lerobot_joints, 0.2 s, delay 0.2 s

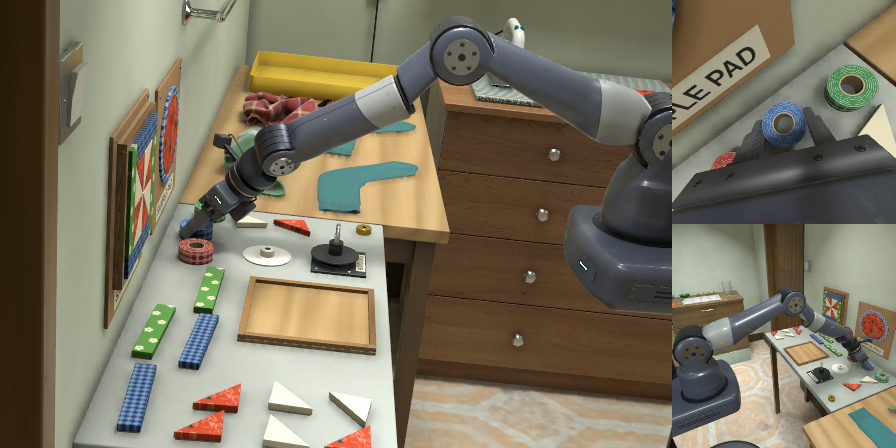R joints 4 79 41 -34 26 -131, 813 -103 22, 57 -28 -77, -44 -90 0, 56. Torso joints 541. Base. Camera 728 1629 736, -9 -93 -37, -99 5 11
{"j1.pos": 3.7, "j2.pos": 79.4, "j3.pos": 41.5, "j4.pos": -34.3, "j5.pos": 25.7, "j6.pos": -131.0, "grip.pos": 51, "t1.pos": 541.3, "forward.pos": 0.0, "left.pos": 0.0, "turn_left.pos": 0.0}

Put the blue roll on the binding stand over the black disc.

{"j1.pos": 3.6, "j2.pos": 78.7, "j3.pos": 42.4, "j4.pos": -34.5, "j5.pos": 25.6, "j6.pos": -130.8, "grip.pos": 42, "t1.pos": 541.4, "forward.pos": 0.1, "left.pos": 0.1, "turn_left.pos": 0.0}
